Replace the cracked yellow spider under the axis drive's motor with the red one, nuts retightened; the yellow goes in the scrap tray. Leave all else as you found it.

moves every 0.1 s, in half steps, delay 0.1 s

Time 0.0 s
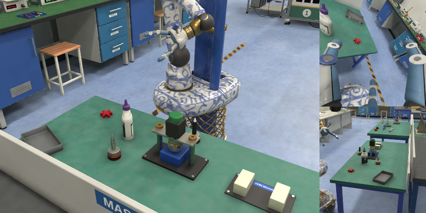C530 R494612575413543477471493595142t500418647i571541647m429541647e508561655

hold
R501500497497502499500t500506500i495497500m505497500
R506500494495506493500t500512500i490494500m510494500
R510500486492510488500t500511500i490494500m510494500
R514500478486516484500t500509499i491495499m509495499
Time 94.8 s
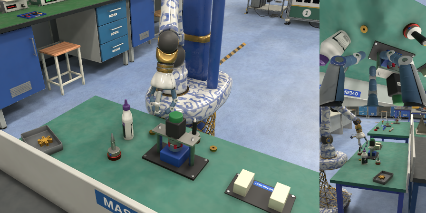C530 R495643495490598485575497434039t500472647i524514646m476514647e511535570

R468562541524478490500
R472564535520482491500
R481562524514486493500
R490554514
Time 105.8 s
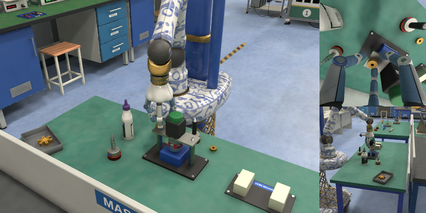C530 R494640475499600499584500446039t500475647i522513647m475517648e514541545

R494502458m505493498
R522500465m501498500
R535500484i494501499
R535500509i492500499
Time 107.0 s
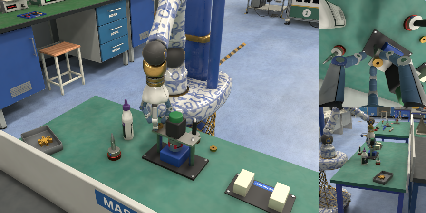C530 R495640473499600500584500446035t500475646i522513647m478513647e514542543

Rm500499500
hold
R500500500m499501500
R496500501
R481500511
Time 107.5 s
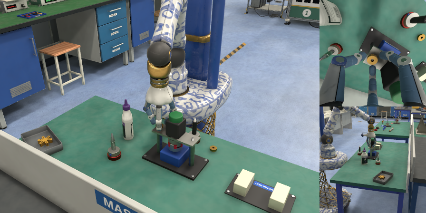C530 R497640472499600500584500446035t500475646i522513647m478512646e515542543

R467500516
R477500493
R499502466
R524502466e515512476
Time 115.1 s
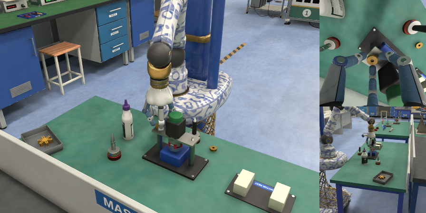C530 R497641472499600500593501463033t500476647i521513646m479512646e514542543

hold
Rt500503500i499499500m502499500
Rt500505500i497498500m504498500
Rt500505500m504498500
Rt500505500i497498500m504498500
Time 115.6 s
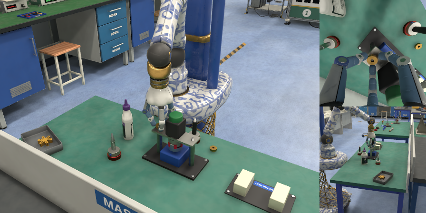C530 R497641472499600500593501463027t500479647i519511646m481511647e514542543

Rt500500499i497498501m504498500
R500500500i497498501m501500500
Rt500500499i496498500m500500499
hold
Rt500513495i484491491m517490491
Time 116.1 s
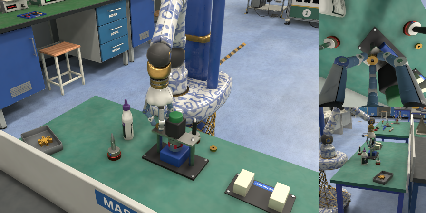C530 R497641472499600500593501463025t500479646i516509647m482511647e514542543

Rt500525487i471483478m532482478
R500500500500502500500t500528483i466481472m535479473
R500498500500514500500t500523487i471485479m529482480
R500498500500526500500i472486480m528482480
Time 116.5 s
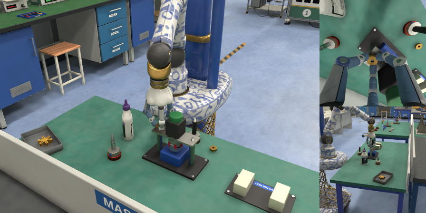C530 R497641472499600500591501459019t500482646i515507646m485510646e514542543

R500498500498534501500t500522488m528481480
R498498501498536501500i471487480
R498498501500536500500i470489480m526479480
R500498500500532500500t500523487i468488478m527477478e511502496
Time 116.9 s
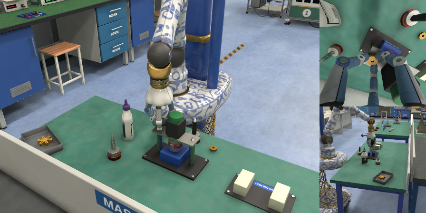C530 R497641472499600499579500438020t500482646i516506646m486512646e515542543

R500498500500522500500t500526484i465487474m530475474
Rt500529481i462485469m533473469
Rt500530480i460485467m534473467
Rm534472467
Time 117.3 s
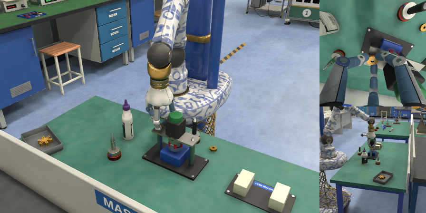C530 R497641472499600499573500431019t500482645i515505645m486512646e516543542

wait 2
Rt500516492i478491487m520485487
R498496501t500501500i499500500m501500500
Rt500499500i501500500m499500500
Rt500499500i500500499m499500500
R500498500t500498499i500500499m499500499
Rt500498499i501501499m498500499
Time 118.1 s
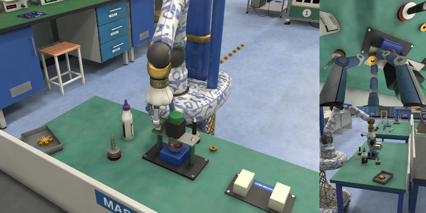C530 R497640472499600499572500431025t500480646i519507646m484514646e516542542

Rt500493500i506505500m493501500
Rt500494501i507507500m492501500
Ri505506501m494501501
Ri502503501m497500501
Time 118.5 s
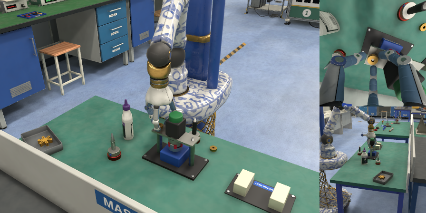C530 R497640472499600499572500431038t500473646i524513646m477514646e516542542

Ri500501500
hold
Ri499500500
hold
R500496500500498500500
R500492500500492500500
R500486500500484500500
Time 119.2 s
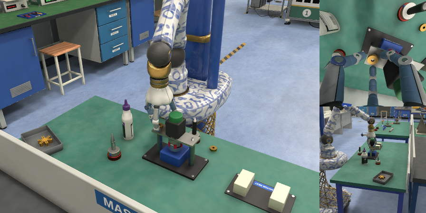C530 R497640472499600499574500433039t500473646i524514647m476514647e516542543

R500478500500476500500
R501476502500476500500
R501478504500480500500
R505480513499490498500
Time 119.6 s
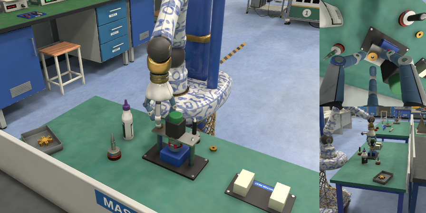C530 R497635472499600499583500445039t500473646i524514647m476514647e515541545

R511480526497502499500
R519480538495516498500
R528480545492526496500
R537484546494532496500
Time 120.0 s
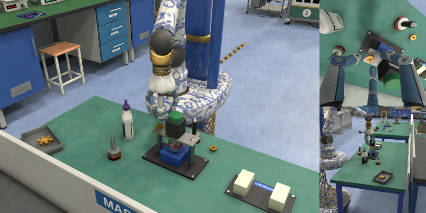C530 R501631479501600495578497438039t500473646i524514647m476514647e514538555

R546488541494536496500
R559496528497538497500
R570504514499538496500
R581514495501538496500
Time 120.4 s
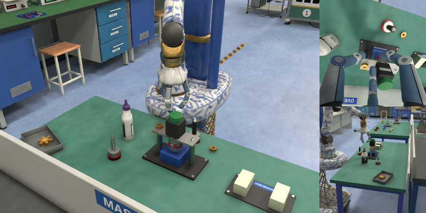C530 R513630485501600492559492420039t500473646i524514647m476514647e514536564

R591522481502538495500
R595530469505536496500
R595538463506536498500
R587544464506538498500
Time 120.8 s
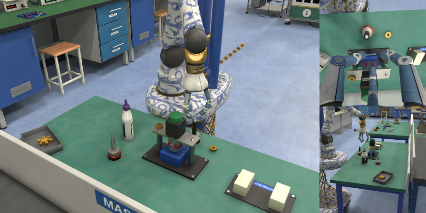C530 R532636479501600494536494407039t500473646i524514647m476514647e520538555

R575548472506538498500
R557552482504538501500
R540558494504538501500e543524466
R526564502503534501500
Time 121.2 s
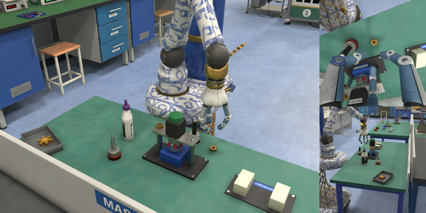C530 R545647475500600498508498400039t500473646i524514647m476514647e530544544

R513568506503526501500
R503564508500516500500
R499552504500508500500
R499532503
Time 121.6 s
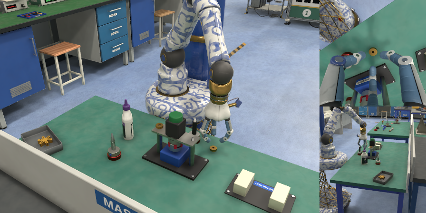C530 R547660476499600500495500400039t500473646i524514647m476514647e535548539

R500514500
hold
hold
R499510498
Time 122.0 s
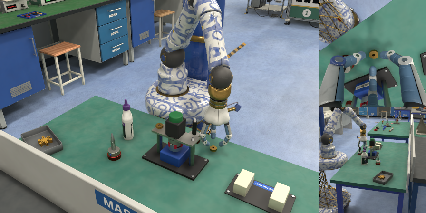C530 R547662476499600500495500400039t500473646i524514647m476514647e535548538

R499520498499500498500
R499526498
R499526498
R499524498
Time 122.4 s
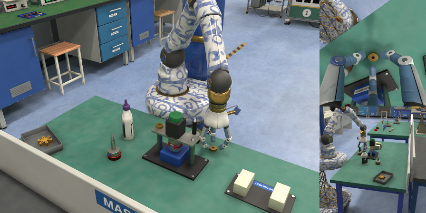C530 R547667476500600499495499400039t500473646i524514647m476514647e536550535

R498518501
R498512501
R500504500
hold
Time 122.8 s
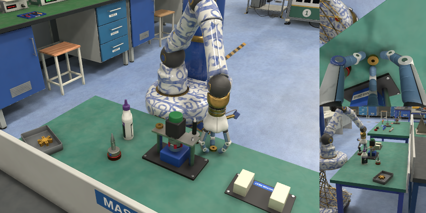C530 R546670475500600499495499400039t500473646i524513647m476514647e536551534

hold
Rt500502501i497499500m503498500
Rt500504501i495498500m505497500
Rt500504500
Rt500506500i496497500m505497500
Rt500506500i496497500m505497500
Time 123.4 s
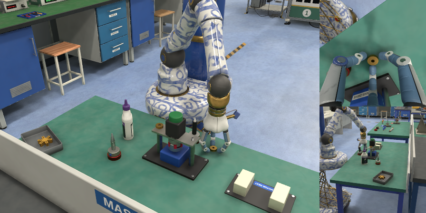C530 R546670476500600499495499400030t500477647i520512647m480512647e536551534

Rt500505500i496497500m505497500
Rt500506500i495497500m505497500
Rt500503498i496498498m504498498
Rt500506497i492496496m508495496
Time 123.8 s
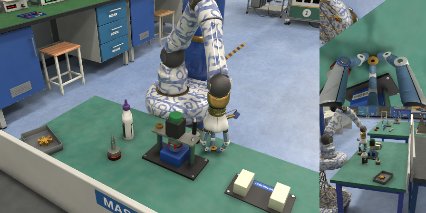C530 R546670476500600499495499400023t500481648i517510648m483510648e536551534

Rt500509495i489493493m512493493
R500498500
R500486500
R497470499i490494495
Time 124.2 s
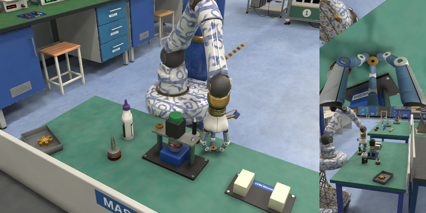C530 R547670476500600499495499400021t500482647i516509646m484509647e536551534

R492448490
R485430480
R472418467
R462410458
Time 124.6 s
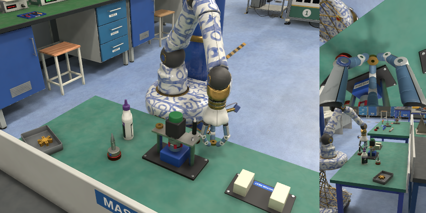C530 R544658473500600499495499400021t500482647i516509646m484509647e532547538

R456408452501500502500
R453408449
R447418444
R444430443
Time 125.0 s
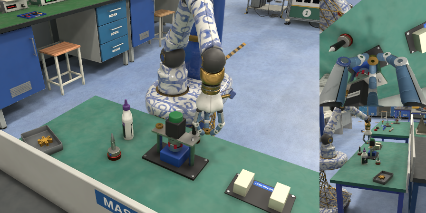C530 R535639463499600499495499400021t500482646i516509646m484509647e527546538

R448450448500500500500
R458470459499500498500
R474496475e501512478
R492512488
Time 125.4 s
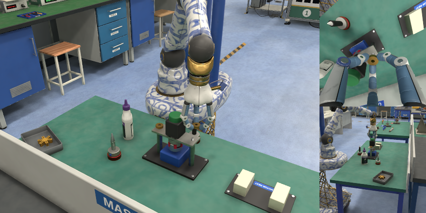C530 R525630454500600500495500400021t500482646i516509646m484509647e525549533

R499512496
hold
hold
hold
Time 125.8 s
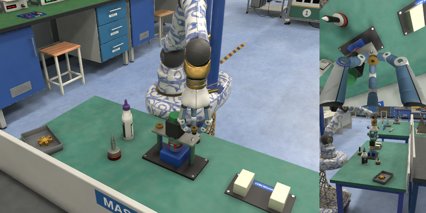C530 R524632453500600499495499400021t500482646i516509646m484509647e526549532

R499514503
R498526505
R498532505
R498528505
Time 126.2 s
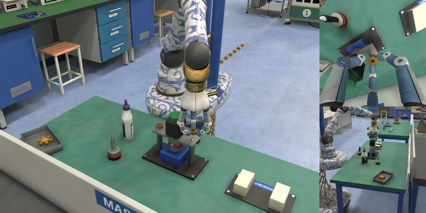C530 R524636453500600499495499400021t500482646i516509646m484509647e526550531

R499524504
R500518500
R500510500
hold
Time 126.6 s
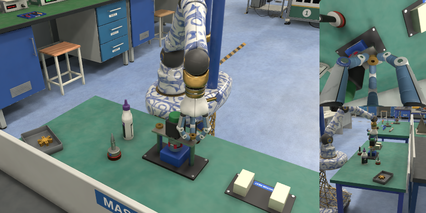C530 R524640454500600499495499400021t500482646i516510646m484509647e526550531

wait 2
R500496500t500504498i495496498m506497497
R500494500t500500501i499500500m501500500
Rt500499500i501500500m499500500
Rt500499500i501501500m499501500
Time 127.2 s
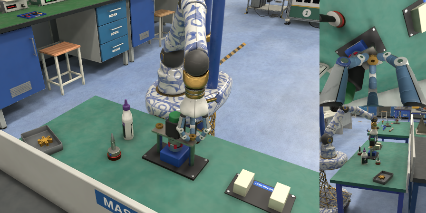C530 R524640454500600499495499400023t500481647i517510647m483510647e526550531

Rt500498499i502501499m498501499
R502498499t500497499i502501499
R518500490t500495500i504502500m496502500
R531500485
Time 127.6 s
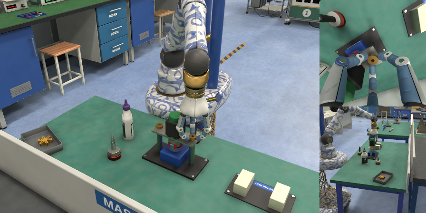C530 R524639453500600499495499400028t500478646i519511646m481511646e527551530

R523500507
R502498535
R476498536m501499499
R464500517502500499500m503494498
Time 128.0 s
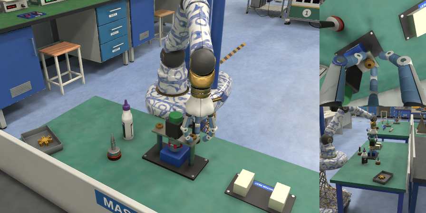C530 R527639456500600499495499400040t500475647i522513647m474521649e526549533

R463502492m505492497
R474500473m502496499
R491500463m500498500
R510502463
